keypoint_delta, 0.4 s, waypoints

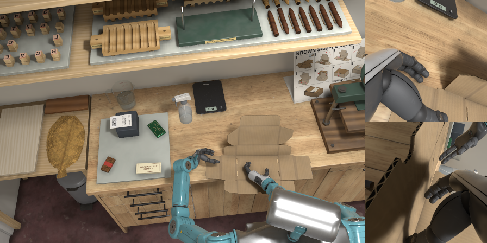R 240 1662 753, 24 54 80, -94 -7 33, 74, tips 12 3 124, 20 92 125, 4 92 125. L 27 1637 811, 89 45 5, 28 -48 -83, 70, tips 15 -4 124, 21 -89 125, 5 -89 125. Base. Camera 1676, -7 84 53, 100 8 0

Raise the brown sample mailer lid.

R501502498503501502493501501t503499500i501499500m500499500 L497502471500501504502496496t500499500i500500500m500500500 B500500500
